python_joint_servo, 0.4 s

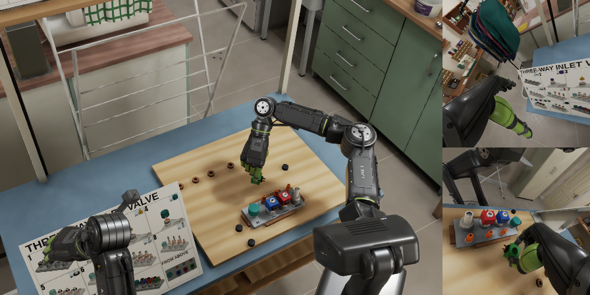R joints 112 76 -115 77 134 -94 -98, 390 -444 92, -1 2 -100, -14 99 3, 14, tips 15 27 124, 16 68 125, 7 45 62, -10 41 57, -22 42 51. L joints 117 29 -74 72 78 -97 41, 566 163 371, 0 0 -100, -100 0 0, 96, tips 15 12 123, 21 -106 124, 4 -106 125, -13 -107 122, -28 -104 102. Torso joints 390. Base. Camera 112 527 1287, 26 -63 -73, -91 -42 3
right.servo_j([1.960, 1.334, -2.009, 1.340, 2.332, -1.648, -1.712])
right.gripper.move(0.014)
right.move_thumb(0.015, 0.027, 0.124)
right.move_index(0.016, 0.068, 0.125)
right.move_middle(0.007, 0.045, 0.062)
right.move_ring(-0.010, 0.041, 0.057)
right.move_little(-0.022, 0.042, 0.051)
left.servo_j([2.036, 0.508, -1.297, 1.260, 1.363, -1.697, 0.719])
left.gripper.move(0.096)
left.move_thumb(0.015, 0.012, 0.123)
left.move_index(0.021, -0.106, 0.124)
left.move_middle(0.004, -0.106, 0.125)
left.move_ring(-0.013, -0.107, 0.122)
left.move_little(-0.028, -0.104, 0.102)
torso.move(0.390)
base.move(0.000, 0.000, 0.000)

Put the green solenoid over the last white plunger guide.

right.servo_j([2.069, 1.622, -1.914, 1.632, 2.217, -1.598, -1.322])
right.gripper.move(0.000)
right.move_thumb(0.016, 0.043, 0.120)
right.move_index(0.017, 0.053, 0.120)
right.move_ring(-0.010, 0.043, 0.056)
right.move_little(-0.021, 0.041, 0.052)
left.servo_j([2.035, 0.508, -1.297, 1.258, 1.362, -1.696, 0.718])
